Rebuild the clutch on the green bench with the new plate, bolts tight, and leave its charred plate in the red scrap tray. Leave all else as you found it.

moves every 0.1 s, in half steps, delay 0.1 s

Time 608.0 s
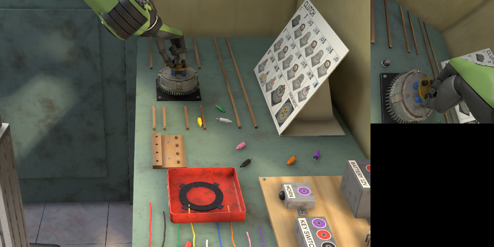C531 R494671630526595481567496574001t515534624i516558626m507544574r490540566e466604549

R503500501507542507500t504529487i506472485
R502500499511556509500m500500497r500500497
R502500499513562508500t505529486i506473486m500500497r500500497
R503500498515564507500m500500497
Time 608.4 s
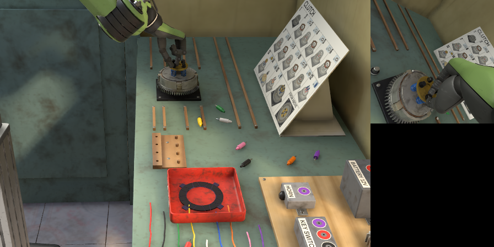C531 R494672630514597481587497549000t513536623i516555624m507544571r490540562e464607553

R502500496515564504500t507527488i505475487m500500497r500500497
R502500496517564503500t508525489i505476488m500500497r500501497
R501500494516564501500t508523490i504477489m500500497
R501500494516564499500t508522491i504479490m500500497r500501498
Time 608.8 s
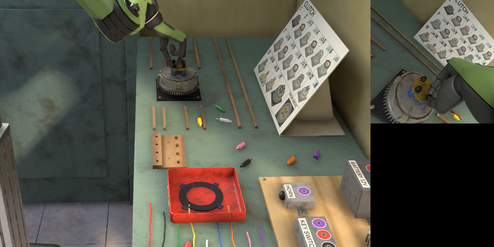C531 R495672630504599488600497505000t511537623i516556624m507544567r490541558e461611560

R499500496515558497500t508521492i503480491m500500497r500501498
R499500496512550496500t508520492
R499500498508530497500i502481492m500501498r500501499
Rt509519493
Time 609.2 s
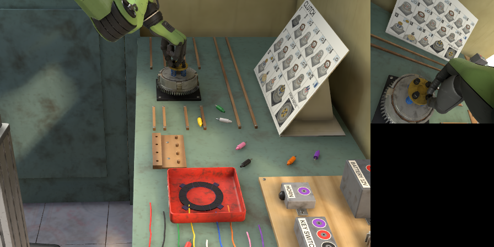C531 R494672629503600497594496466000t512537623i520555625m507544564r490542556e458613566

R501500502500502500500r500501500
Rt510517493i494483491
Rt505515494i493491495
R505500497t505513495i495495497
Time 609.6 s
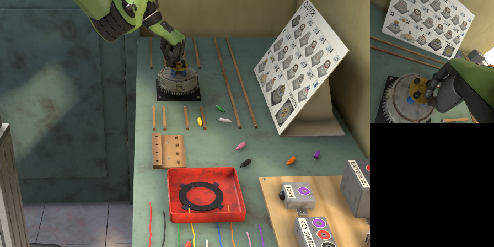C531 R494672630502600498593497464000t513540622i521544620m507545563r490543556e458613567

Rt503507498i498502501m500499502r500499502
R503500486497498499500t505498501i498511504m500499506r500499505
R503494486494490499500t505492502i497517505m500498508r500497509
R501488487492480498500t505493502i497519505m499500509
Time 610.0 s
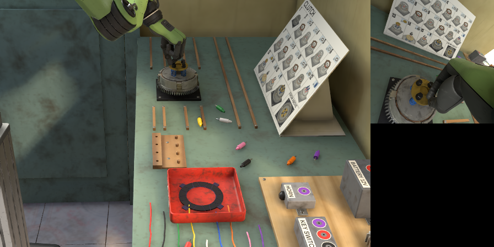C531 R494671631503600498594497465000t510538623i518545620m507544567r490542559e458613568

R502486492488468501500i496521506r500499505
R500486500488458501500i496520505m500500502
R500488517491452501500i499504501m500500501
R497494527493450500500i500497499
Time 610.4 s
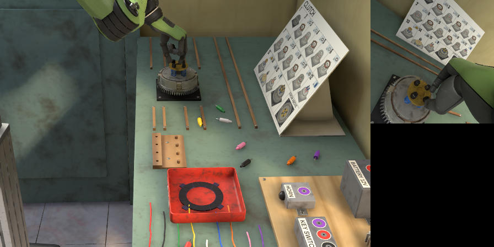C531 R495668631504600491600496493008t515532624i514567627m506544574r490540566e461611563

R494498531493450500500i501495499
R495500528494452499500
R496506522493454497500
R497512514492454498500
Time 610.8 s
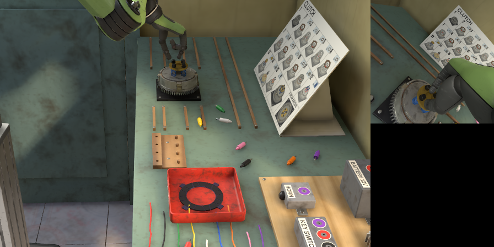C531 R494668636507599489597496524006t515532624i515563626m506544574r490540566e461611562

R499518506492462498500
R499518503493474497500
R498512501497486499500
hold
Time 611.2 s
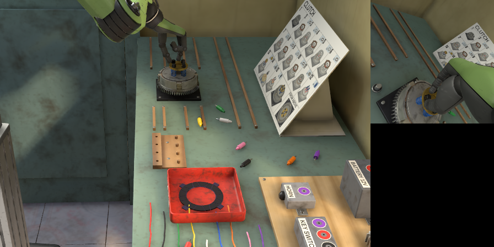C531 R494671637512598485588496547006t515532624i516563626m506544574r490540566e461610559

hold
R500500500
Rt500504500i500495500
Ri500494500
Rt500504500
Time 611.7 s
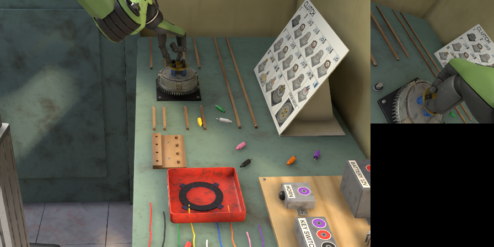C531 R494671637512598486588496547004t515533624i515561626m506544574r490540566e461610559

Rt500504499i501494498
R502500499500502500500t500507498i501492497m500500498r500500498
R502500499501512502500t501510497i502490497m500500497r500500497
R502500499505524504500i501492497m500500497
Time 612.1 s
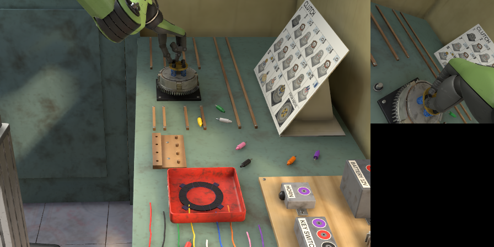C531 R494671637512598486588496547001t515535624i516557625m506544574r490540566e461610559

R502500499511538505500t500509498i501492498m500500497r500500497
R503502498515548507500t501506498i501494498m500500497r500500497
R502502496513554505500t501507498m500500497
R502502496513556505500t502506499i501496499m500500497r500501498
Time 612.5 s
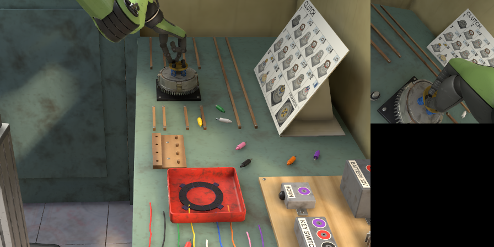C531 R494671637504600491598498519000t514535624i516556625m506544570r490540561e460612564

R501502497511556505500t502507498i500494498m500500497r500501498
R501502497509556503500t503509497i501493497m500500497r500501498
R501502497507552503500t503510497i501492497m500500497r500501498
R501502497506546501500m500500497r500501498
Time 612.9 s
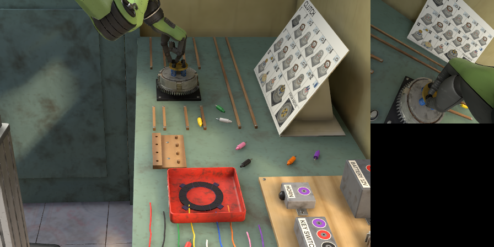C531 R494671637500600498599500484000t514535624i516556625m506544566r490541559e458613569

R499502498503528501500t504514495i502488496
Rt505517494i502485495m500501499r500501499
R499502498498502501500m500501499r500501499
Ri502486495
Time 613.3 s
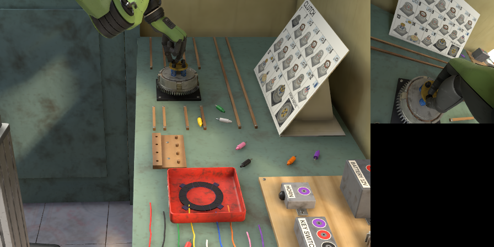C531 R494671637499600501593501463000t513536624i516556625m506545564r490543557e456614574

Rt505515495i502488495
Rt504511497i501491497
Rt501504499i500497499
R500500500500498500500t500499500i500501500
R500494500500494500500t500498500i500502500
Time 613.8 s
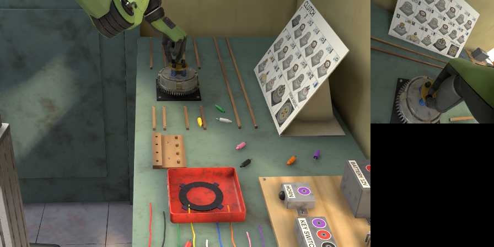C531 R494671637499600500593501462001t513535624i516556625m506545563r490543556e456614574

R500488500499488498500t500497500i499503500
R503482498496482498500t500497500i499503500
R507482493492476498500t500499500i499504500m500500502r500499502
R517488486488474496500t501500500m500498504r500499505
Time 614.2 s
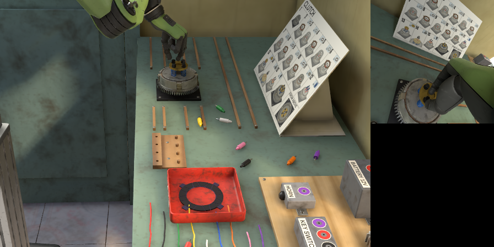C531 R495669637501600498596499472006t513531624i516560625m506545563r490543556e458613572

R524496481485474496500i500502500m500498507r500499505
R526500482482474498500t502500500m500500505r500499505
R525502480482474498500t501500500m500501504r500499504
R519506485483474500500m500501503r500498504
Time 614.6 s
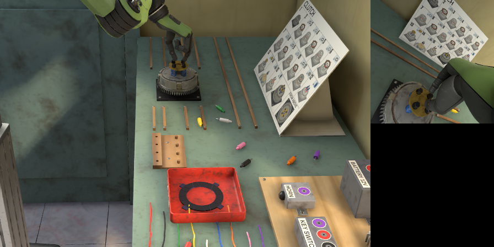C531 R500668633504599487599495491006t515532624i516562626m506544570r490542562e461611568

R512512489487476502500
R507514495491480501500m500500502
R503516498497484502500
Rm500500501
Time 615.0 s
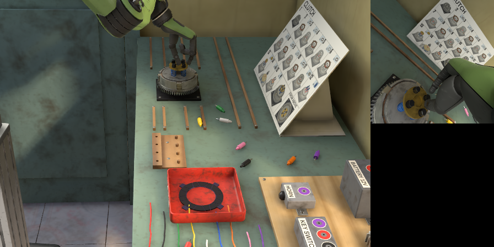C531 R502670630506598479600496507006t515532624i516562626m506544573r490540566e462610566

R500504500m500499501
hold
R500502500
Rt501504500i500496500m500500501
Ri500495500
Rt501504500i500495500
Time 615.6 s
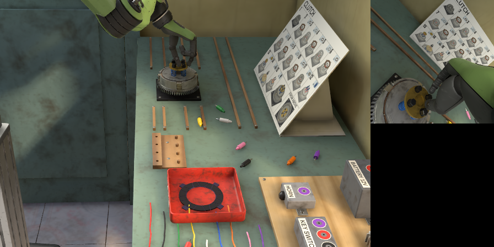C531 R502671631506598480599496509005t514533624i516562626m507543574r490540566e462610566

Rt502504499i501495499
R502502499500502500500t502511497i502488496m500500497r500501498
R502502496503510501500t503518493i503482492r500500497
R502502496506522498500m500500497r500500497
